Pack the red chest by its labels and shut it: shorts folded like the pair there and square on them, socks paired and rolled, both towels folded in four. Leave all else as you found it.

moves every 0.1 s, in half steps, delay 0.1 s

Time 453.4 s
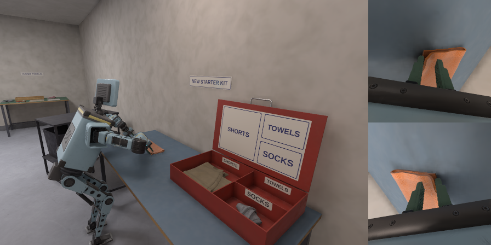C515 R424676650543582539433557453025e418620555 L359676741551582527567443547027e269613768

R496490496495500506500e503484506 L496490499496500504500
R487486491492502512500 L488486492492500512500
R484484488489502515500 L485484489491500516500
R485482489489498515506 L484484491491500516507e503476500
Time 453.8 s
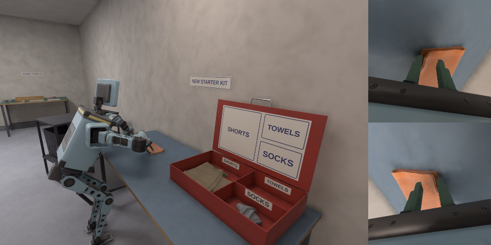C515 R423673649539585536430553451029e419618556 L359673741547585525569447549030e269611768

R493470490486494512500 L486472495491498516500e504472498
R501458493482490508505 L486458501492498517504e504468498
R503452494479488508500 L486452503494498519500
R503450494481488509504 L487452505495498520504
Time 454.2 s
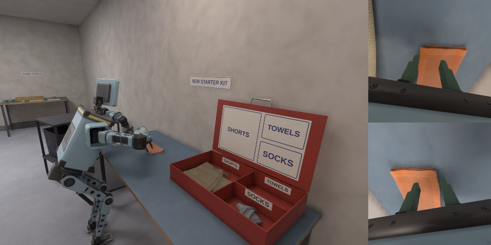C515 R421667647530591528428541443040e420613557 L355667740536591519575460553041e269605768

R504448496482488508500 L489450506496498519500
R505456494482490508500 L487456505495498517500
R503474497487494505500 L493472502
L499492501499500504500
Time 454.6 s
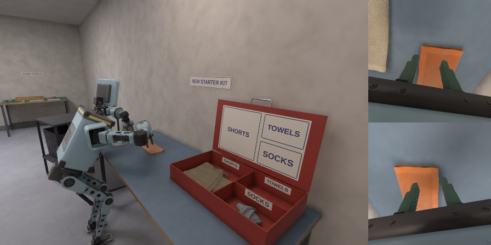C515 R422656646522596516432527432044e421607561 L352656740523596515579473555045e271600767

R500498500
hold
R500500500 L500500500
hold
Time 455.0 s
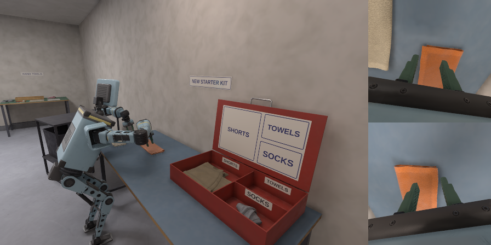C515 R422655646521597515432525431044e421606562 L352655741521597515579474555045e272599767

B496501500
B485506500
B471511499
B459516499
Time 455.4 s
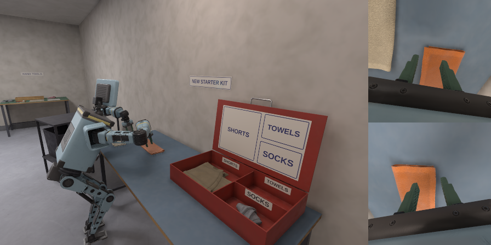C515 R419656645521597514432525431044e418606562 L349656740520597515579475555045e269599766

B452519499
B452519498
B457517498
B467513499
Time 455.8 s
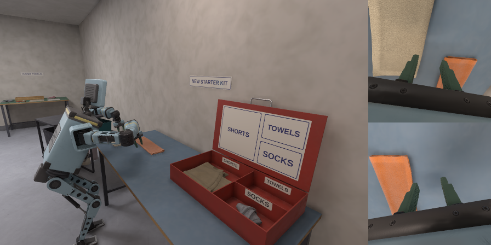C515 R399655639521597515432525431044e398606556 L329655734521597515579474555045e249599761

B481507500
hold
hold
hold
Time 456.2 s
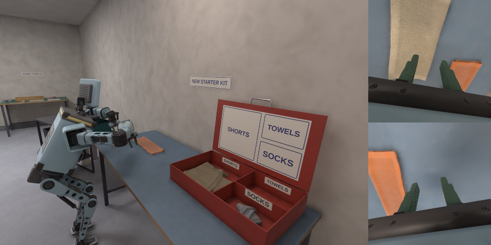C515 R388655636522597515432526431044e387606553 L319655732521597515579474555045e239599758

hold
L496498499
hold
hold
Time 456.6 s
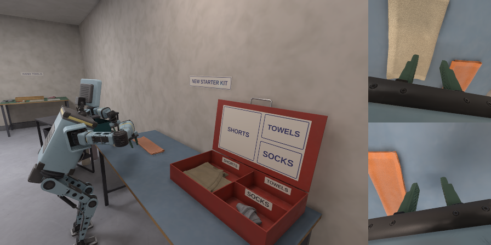C515 R389655637521597514432525431044e388606553 L320655732521597515579474555045e240599759

R508492524497488497500 L500492500504514501500
R512484546494474495503 L499484499509528502503
R514480556494470495500 L499482501510532504500
R516482556494472495500 L499482501509532505500
